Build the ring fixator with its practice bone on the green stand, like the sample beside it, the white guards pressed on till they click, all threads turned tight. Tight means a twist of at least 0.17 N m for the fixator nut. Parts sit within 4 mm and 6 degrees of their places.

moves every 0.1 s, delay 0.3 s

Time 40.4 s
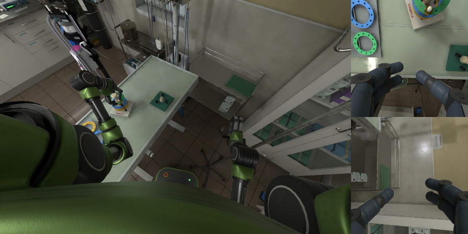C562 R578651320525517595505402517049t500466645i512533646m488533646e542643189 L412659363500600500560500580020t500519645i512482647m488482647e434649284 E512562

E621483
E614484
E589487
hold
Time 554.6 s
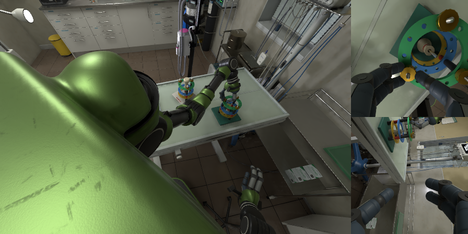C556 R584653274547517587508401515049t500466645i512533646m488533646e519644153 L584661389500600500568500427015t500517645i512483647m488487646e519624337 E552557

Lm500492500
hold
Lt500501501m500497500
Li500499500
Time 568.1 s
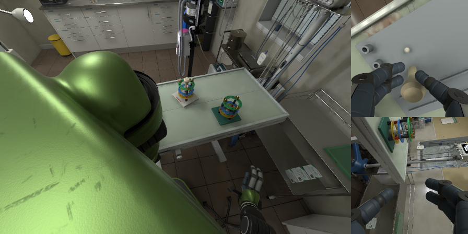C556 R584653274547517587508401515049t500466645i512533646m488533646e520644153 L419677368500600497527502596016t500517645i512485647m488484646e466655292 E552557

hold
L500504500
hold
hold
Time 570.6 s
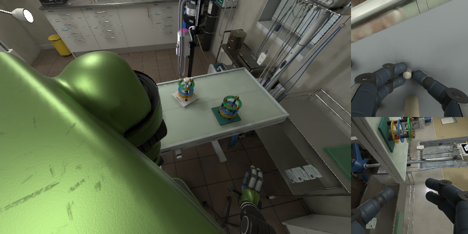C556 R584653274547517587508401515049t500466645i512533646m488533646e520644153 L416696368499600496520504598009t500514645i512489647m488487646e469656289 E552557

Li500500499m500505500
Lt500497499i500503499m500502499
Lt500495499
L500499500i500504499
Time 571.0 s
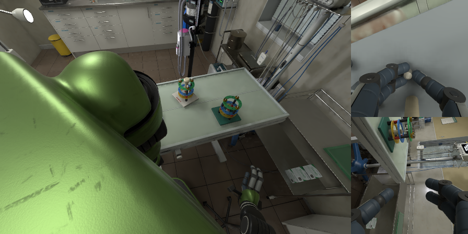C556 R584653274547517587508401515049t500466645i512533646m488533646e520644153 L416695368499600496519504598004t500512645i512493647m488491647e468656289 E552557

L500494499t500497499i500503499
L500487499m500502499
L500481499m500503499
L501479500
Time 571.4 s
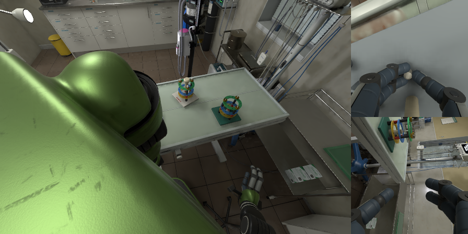C556 R584653274547517587508401515049t500466645i512533646m488533646e520644153 L416696368499600496519504598003t500511645i512493647m488490647e469656289 E552557

L501485500
Lt500497499
L500498499
L500499499
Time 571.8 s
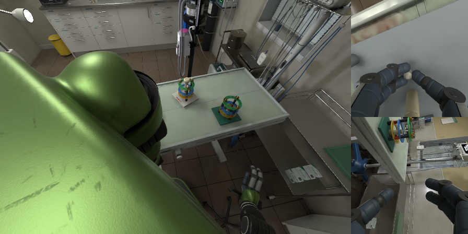C556 R584653274547517587508401515049t500466645i512533646m488533646e520644153 L416689368499600496520504598003t500511645i512493647m488491646e468656290 E552557

hold
L500497499
L500484499500501500500
L502469500500502500500
L507453501501506500500
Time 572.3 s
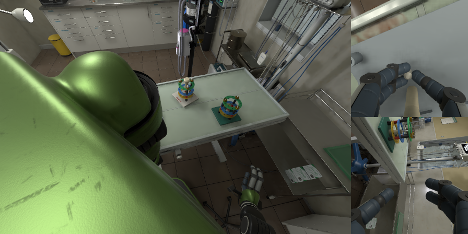C556 R584653274547517587508401515049t500466645i512533646m488533646e520644153 L416688368499600496519504598003t500511645i512493647m488491646e468656290 E552557

L516446502500510500500
L528445503500513500500
L540450506500514500500
L550459507500514499500
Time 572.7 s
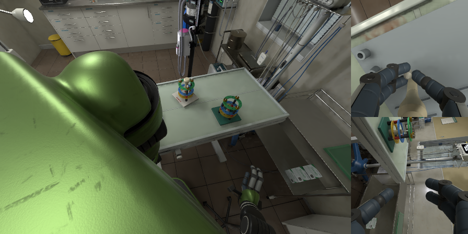C556 R584653274547517587508401515049t500466645i512533646m488533646e520644153 L419675368499600497525503597003t500511645i512493647m488491646e465655293 E552557

L557466508500514499500
L561473508500515499500
L563478509500515500500
L564483509500515500500
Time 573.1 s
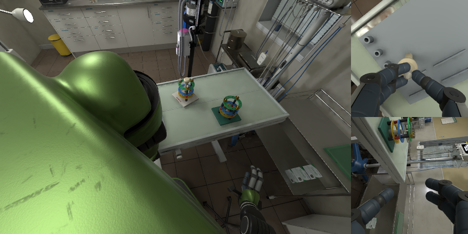C556 R584653274547517587508401515049t500466645i512533646m488533646e520644153 L432660370498600497539503592003t500511645i512493647m488491646e464655297 E552557

L565486509500514499500
L565488510500514499500
L565490510500514499500
L566492510500514499500
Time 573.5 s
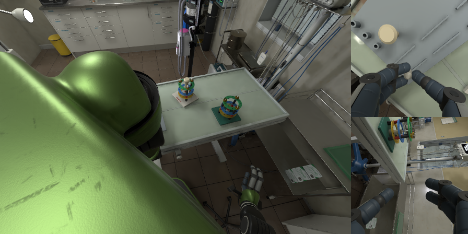C556 R584653274547517587508401515049t500466645i512533646m488533646e520644153 L457652374497600498557504582003t500511645i512493647m488491646e468654301 E552557

L566494509501514499500
L566495509501514499500
L566496509501515499500
L566497510500515499500
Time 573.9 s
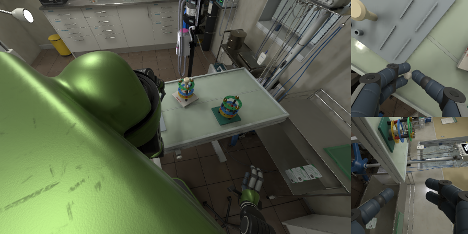C556 R584653274547517587508401515049t500466645i512533646m488533646e520644153 L480649377497600498570504571003t500511645i512493647m488491646e473654305 E552557

L566498510500514499500
L565499510500514499500
L565499509501514499500
L565500509501515499500
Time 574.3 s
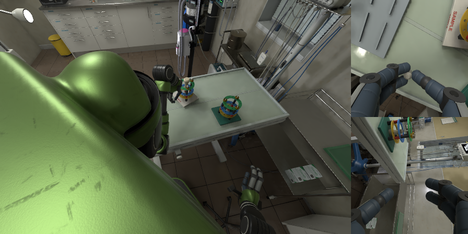C556 R584653274547517587508401515049t500466645i512533646m488533646e520644153 L503649381497600499582503557003t500511645i512493647m488491646e479652310 E552557

L566500509501515499500
L566500509500514499500
L566501509500514499500
L565501509500514499500
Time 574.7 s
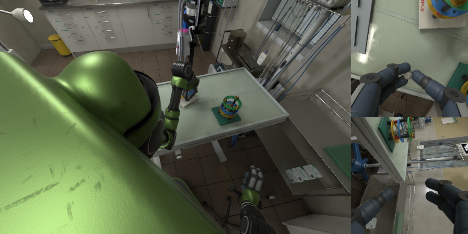C556 R584653274547517587508401515049t500466645i512533646m488533646e520644153 L524649384497600500590503544003t500511645i512493647m488491646e486650315 E552557

L565501509501515499500
L565501509501514499500
L565502509501514499500
L565502509501514499500
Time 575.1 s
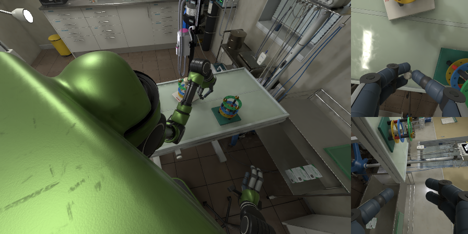C556 R584653274547517587508401515049t500466645i512533646m488533646e519644153 L547649387497600500596503527003t500511645i512493647m488491646e496645321 E552557

L565502509501514499500
L565501510501515499500
L564501510500515499500
L563501510500514499500
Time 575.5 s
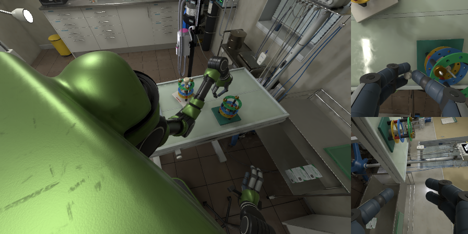C556 R584653274547517587508401515049t500466645i512533646m488533646e519644153 L573650391497600501600503508003t500511645i512493647m488491646e511635329 E552557

L559501509500513499500i500504498m500502499
L549500507501511499500
L536499505501508498500
L520499503
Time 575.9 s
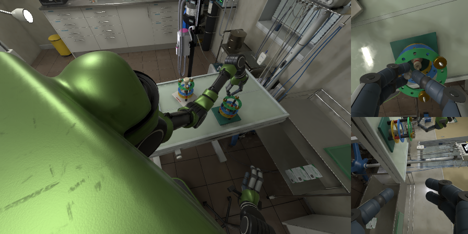C556 R583653273547517587509401515049t500466645i512533646m488533646e519644153 L596651394497600501600503491003t500511645i512493647m488491646e524622335 E552557

hold
hold
hold
hold
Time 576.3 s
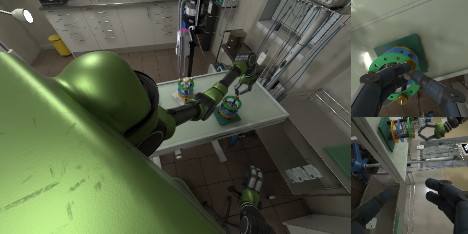C556 R583653273547517587509401515049t500466645i512533646m488533646e519644153 L605651396498600502599502484002t500511645i512494646m488491646e529614338 E552557

hold
hold
hold
L498499499
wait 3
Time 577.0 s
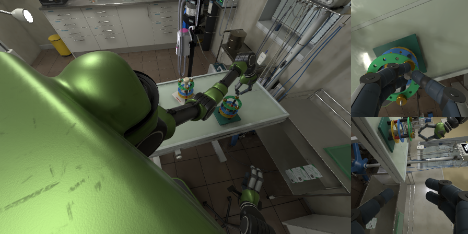C556 R583653273547517587509401515049t500466645i512533646m488533646e519644153 L606651396499600502599501484002t500511645i512494646m488491646e529614338 E552557

L499501499497501499500
L499504499494501498500
L498507500
L498510500496500499500
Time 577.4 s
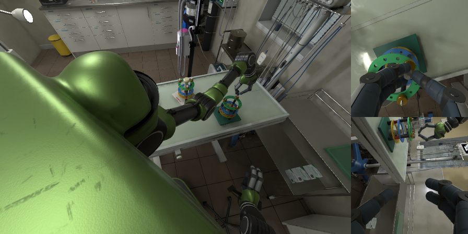C556 R583653273547517587508401515049t500466645i512533646m488533646e519644153 L606652396499600501599501484002t500511645i512494646m488491646e529614338 E552557

L499510500
L499510499i500502499
L500506499
hold
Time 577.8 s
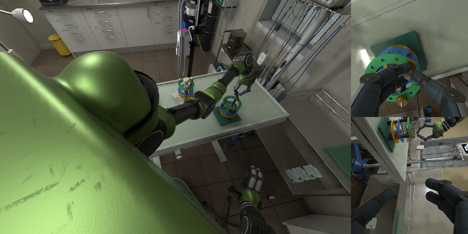C556 R583653273547517587508401515049t500466645i512533646m488533646e519644153 L605655396500600495599499483002t500511645i512494646m488491646e529613339 E552557

L499501499
hold
hold
Lt500498500i500501500m500501500
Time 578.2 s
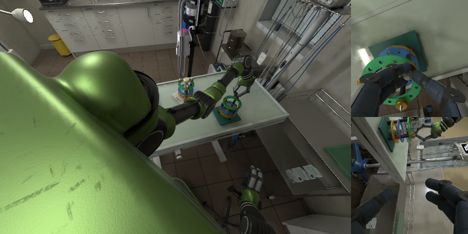C556 R583653274547517587508401515049t500466645i512533646m488533646e519644153 L606656396501600495599499483002t500511645i512494646m488491646e529613339 E552557

Lt500501500i500500501m500500501
Lt500502500i500498500m500498500
Lt500503500i500497500m500497500
Lt500503499i500496499m500496499
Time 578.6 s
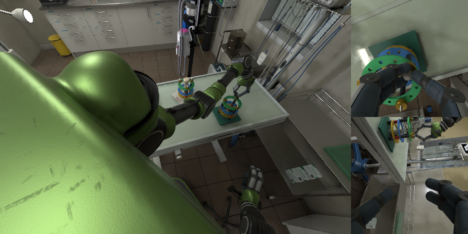C556 R583653273547517587508401515049t500466645i512533646m488533646e519644153 L606656396501600495599499483003t500511645i512493647m488490647e529613339 E552557

Lt500508500i500489500m500492500
Lt500516500i500481500m500484500
Lt500521501i500476501m500479501
Lt500516500m500483500
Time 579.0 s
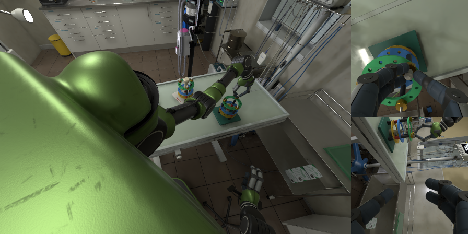C556 R583653273547517587508401515049t500466645i512533646m488533646e519644153 L605657396500600495599499483011t500516645i512489646m488486646e528613339 E552557

Lm500489500
hold
hold
hold
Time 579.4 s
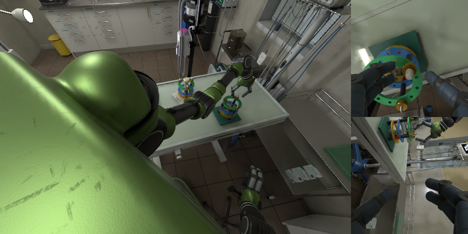C556 R583653273547517587508401515049t500466645i512533646m488533646e519644153 L605657396500600495599499483051t500535645i512467647m488467647e528613339 E552557

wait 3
L499494499
L499486499
L494482500501500500500
L487485500502500500500
L479492501503500500500
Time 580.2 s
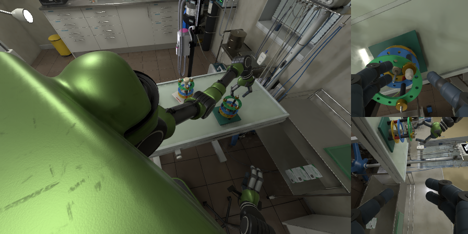C556 R583653273547517587508401515049t500466645i512533646m488533646e519644153 L605656396500600495599499483054t500536645i512466647m488465647e528613339 E552557

L476496502503500500500
L477500502503500500500
L483503501
L489504500
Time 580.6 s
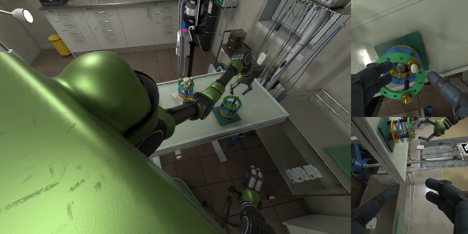C556 R583653273547517587508401515049t500466645i512533646m488533646e519644153 L601651396501600498599499483054t500536645i512466647m488465647e525617338 E552557

hold
hold
hold
hold
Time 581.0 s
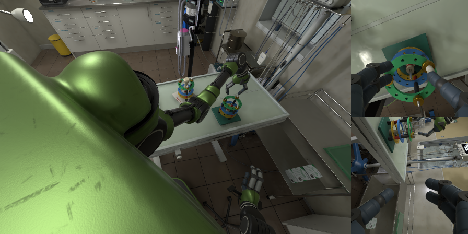C556 R583653273547517587508401515049t500466645i512533646m488533646e519644153 L595653397501600500599499483054t500536645i512466647m488465647e523621337 E552557

hold
L500499499500499501500
L501499499
L502499499
hold
L500501499
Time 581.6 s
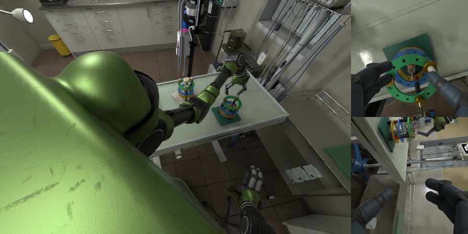C556 R583653273547517587508401515049t500466645i512533646m488533646e519644153 L595653397500600500599500484054t500536645i512466647m488465647e523620337 E552557

L499503499
L497512499
L495520498
L495522498
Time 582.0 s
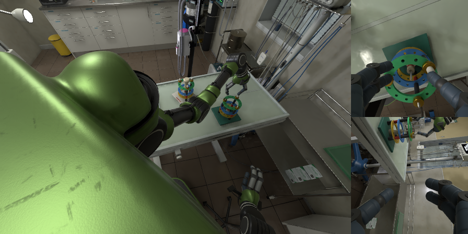C556 R583653273547517587508401515049t500466645i512533646m488533646e519644153 L596653397500600500599500484054t500536645i512466647m488465647e523620337 E552557

L495520498500500502500t500500501
Lt500499502
L497517498
L499508499
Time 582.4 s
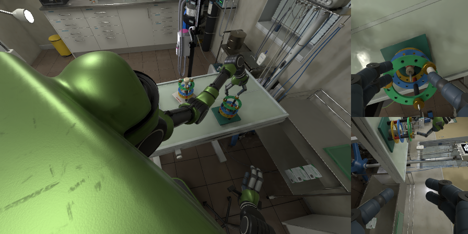C556 R584653274547517587508401515049t500466645i512533646m488533646e520644154 L597654398504600501599497484055t500537644i512466647m488465647e523622338 E552557

L501499499t500496502i500505500m500504500
L505494499t500488501i500513500m500512500
L510491498500500505500m500512500
L516493496500500505500t500488500i500513500m500512500
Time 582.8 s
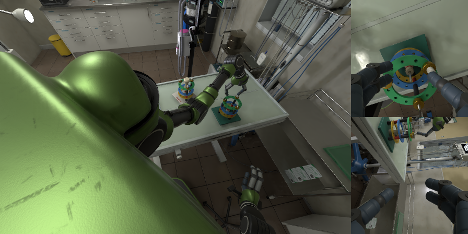C556 R584653274547517587508401515049t500466645i512533646m488533646e520644154 L596654398503600501599497484054t500536645i512466647m488466647e522621338 E552557

L521496495501500504500t500489500i500506500
L522501494t500494500i500506500m500505500
L520503495501500502500i500502500m500502500
L512502497t500491496i500510497m500509497
